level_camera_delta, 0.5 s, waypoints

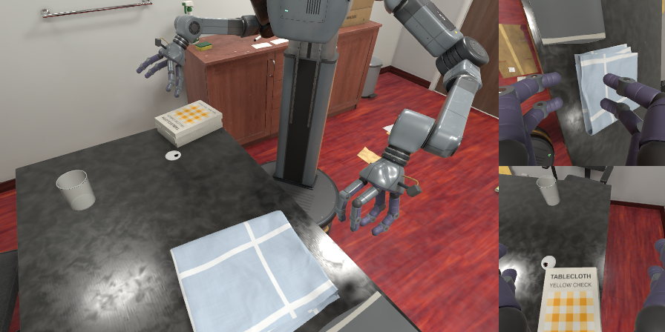R -372 540 1133, -54 69 -49, -67 0 74, 151, tips 22 -114 156, 22 114 160, -22 116 159, -22 -116 159. L 278 616 492, -38 82 -42, -83 -51 -24, 62, tips 22 41 168, 22 -41 168, -22 -41 168, -22 41 168. Camera 784, 0 65 76, 100 0 0

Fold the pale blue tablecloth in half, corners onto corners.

done
